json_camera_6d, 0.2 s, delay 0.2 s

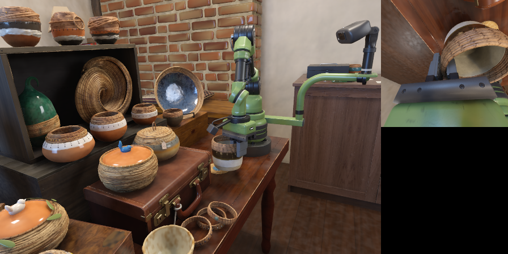R 156 78 811, 6 95 29, -64 -19 74, 12. Camera 1081, -6 -95 -30
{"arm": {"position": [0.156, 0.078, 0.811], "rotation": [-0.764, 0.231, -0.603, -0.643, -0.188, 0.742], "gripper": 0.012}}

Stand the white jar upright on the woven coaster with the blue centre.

{"arm": {"position": [0.132, 0.095, 0.879], "rotation": [-0.764, 0.236, -0.600, -0.642, -0.202, 0.739], "gripper": 0.000}}
